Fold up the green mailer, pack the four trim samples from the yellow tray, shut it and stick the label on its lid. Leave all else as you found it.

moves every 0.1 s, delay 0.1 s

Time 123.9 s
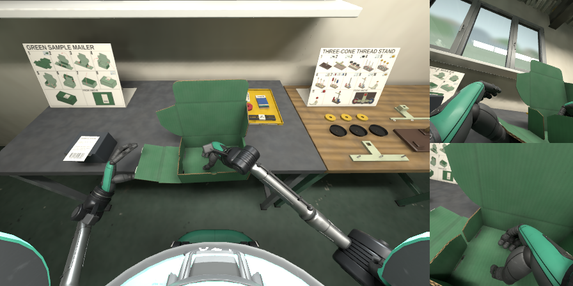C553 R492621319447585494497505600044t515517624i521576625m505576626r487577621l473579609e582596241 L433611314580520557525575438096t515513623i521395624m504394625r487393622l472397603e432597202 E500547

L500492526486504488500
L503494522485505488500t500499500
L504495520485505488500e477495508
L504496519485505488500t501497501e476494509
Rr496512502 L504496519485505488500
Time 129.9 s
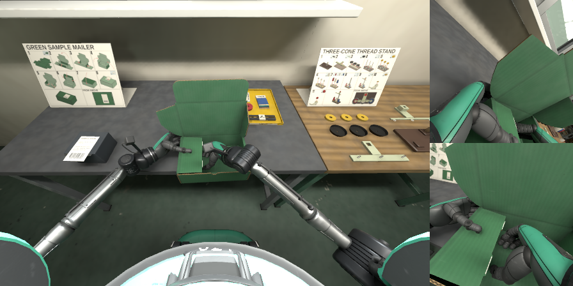C553 R493619318448585492497507600044t515517624i521576625m505576626r484588623l473579609e583595241 L477608334600507505506489401096t516509623i521395624m504394625r487393622l472397603e402588229 E500547

R514460497498498492500r502492499
R504455495498498488500r503490499e494492533 Lt494498500
R490459498502499487500r503490498
R481471502507499489500
R475491503508499493500
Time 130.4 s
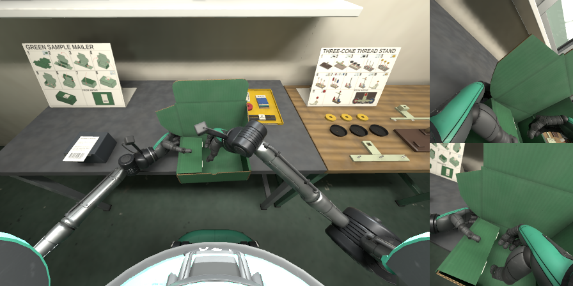C553 R495601316462592492496507600044t515517624i521576625m505576626r487578622l473579609e581592252 L477608334600507505505489401096t516508623i521395624m504394625r487393622l472397603e402588229 E500547

R474509503506500497500
R481520501503501500500
R492521500501502501500 L499502500t495498500
R499514500 L497498501503502500500t495499500
L493494502506504500500
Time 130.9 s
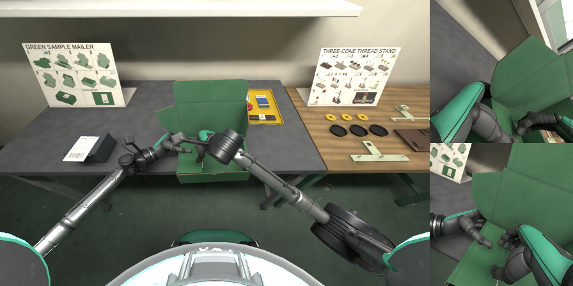C553 R487606318466594499497500600044t515517624i521576625m505576626r487577621l473579609e574593255 L477608334600508505505489401096t515507623i521395624m504394625r487393622l472397603e402588229 E500547

Rm499501500 L484489503509504501500t497499500
R500501500 L475487503509503503500
R500503499 L466489502507500507500t502503500
R499506499 L461494500505497509500t503505500
R499508500500501500500m500501500 L469502499505497512500t503505500
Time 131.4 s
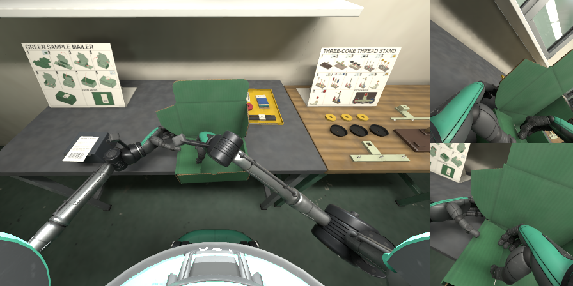C553 R487608317466594499498500600044t515517624i521576625m504576625r487577621l473579609e574594254 L464603335599516503503502400096t513510623i521395624m504394625r487393622l472397603e399586228 E500547

R498508500 L484510499505500515500
R498507500500502500500 L495514499506502517500
R498508500 L500516499505502517500t501498501i500504501m500503500r500502500l500502501e489490504
R498508499 L506519496502501512500t500496501i500505501m500501500r500505500e492492503
R497508499500501500500 L513520494499499507500t500489503i499508502m500503501
